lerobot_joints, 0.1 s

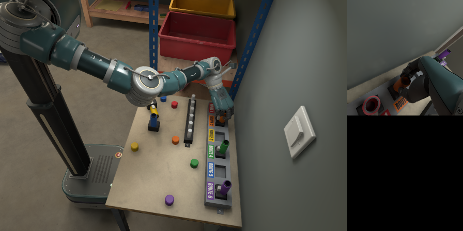R joints 64 7 -79 53 25 -86 117, 697 -47 100, 17 7 -98, 46 -89 2, 20, tips 14 28 124, 23 63 125, 5 62 125, -10 43 56, -22 41 51. Torso joints 816. Base. Camera 442 -678 786, 4 66 -75, 100 2 7
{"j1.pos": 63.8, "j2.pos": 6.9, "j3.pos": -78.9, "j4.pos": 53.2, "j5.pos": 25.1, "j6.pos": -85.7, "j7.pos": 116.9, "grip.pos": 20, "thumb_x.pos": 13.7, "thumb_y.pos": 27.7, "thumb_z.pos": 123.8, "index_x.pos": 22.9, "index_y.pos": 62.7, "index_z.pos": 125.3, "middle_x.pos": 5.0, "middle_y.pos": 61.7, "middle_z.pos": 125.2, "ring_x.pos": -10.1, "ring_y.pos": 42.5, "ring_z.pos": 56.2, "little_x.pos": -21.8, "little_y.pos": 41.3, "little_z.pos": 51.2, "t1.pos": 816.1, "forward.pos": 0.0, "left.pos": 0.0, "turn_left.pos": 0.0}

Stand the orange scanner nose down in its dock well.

{"j1.pos": 63.7, "j2.pos": 6.9, "j3.pos": -78.9, "j4.pos": 53.3, "j5.pos": 25.0, "j6.pos": -85.7, "j7.pos": 117.0, "grip.pos": 5, "thumb_x.pos": 15.7, "thumb_y.pos": 47.7, "thumb_z.pos": 117.8, "index_x.pos": 21.9, "index_y.pos": 50.7, "index_z.pos": 121.3, "middle_x.pos": 5.0, "middle_y.pos": 51.7, "middle_z.pos": 121.2, "ring_x.pos": -10.5, "ring_y.pos": 42.0, "ring_z.pos": 55.9, "little_x.pos": -21.4, "little_y.pos": 41.3, "little_z.pos": 51.1, "t1.pos": 816.2, "forward.pos": 0.0, "left.pos": 0.0, "turn_left.pos": 0.0}
